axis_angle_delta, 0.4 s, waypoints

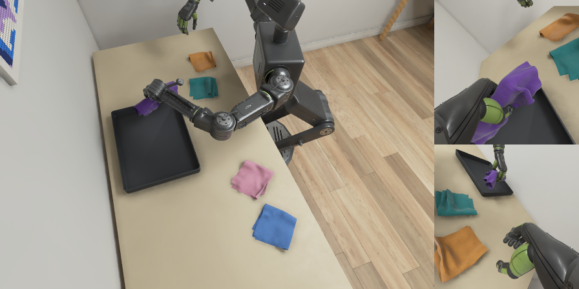R 430 -291 949, -1 1 -100, 71 71 0, 41, tips 15 19 124, 21 75 125, 4 75 125, -12 76 122, -28 78 109. L 573 148 883, 2 -4 -100, -44 90 -5, 0, tips 17 -44 122, 21 -59 125, 4 -57 124, -13 -55 122, -28 -58 109. Base. Camera 335 984 1835, -2 -52 -85, -100 4 0

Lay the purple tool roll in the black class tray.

right position: 0.0 0.0 0.0; gripper: 4.1; thumb: 0.0 0.0 0.0; index: 0.0 0.0 0.0; middle: 0.0 0.0 0.0; ring: 0.0 0.0 0.0; little: 0.0 0.0 0.0
left position: 4.9 2.8 -2.8; rotation: -0.51 -0.19 -0.84 14.5; gripper: 0.0; thumb: 0.0 -0.9 -0.3; index: 0.0 0.8 -0.2; middle: 0.0 0.1 -0.1; ring: 0.0 0.0 0.0; little: 0.1 0.1 0.0
